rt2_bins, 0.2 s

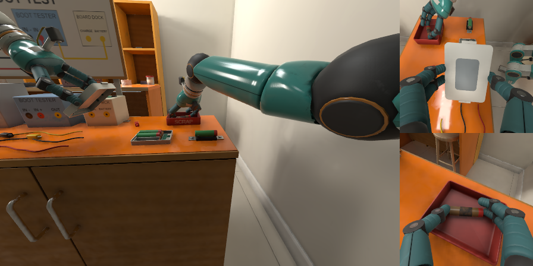R 653 278 29, 52 52 -68, 78 -62 12, 56, tips 0 -39 145, 12 29 146, -12 39 147. L 404 414 122, 29 -64 -71, -91 -41 0, 72, tips 0 45 145, 12 -44 146, -12 -44 147. Base. Camera 171 31 164, 87 31 -38, 34 -94 0

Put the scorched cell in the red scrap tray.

0 128 127 127 128 128 128 135 128 125 128 128 131 128 128 132 128 128 128 128 128 128 128 140 128 128 128 128 128 128 128 128 128 128 128 128
